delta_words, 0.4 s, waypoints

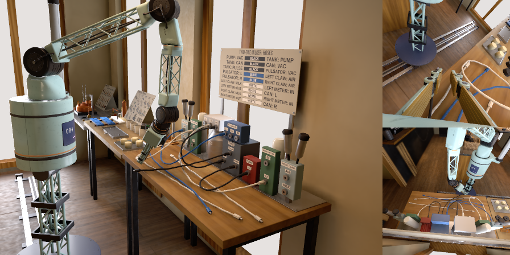R -248 572 1628, -42 80 43, 33 -30 89, 28. Base. Camera 639, 1 24 97, 100 -2 0

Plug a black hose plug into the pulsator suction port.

R left 28 down 31 near 32 tipaway 17 ccw 3 tipright 10 B500500500
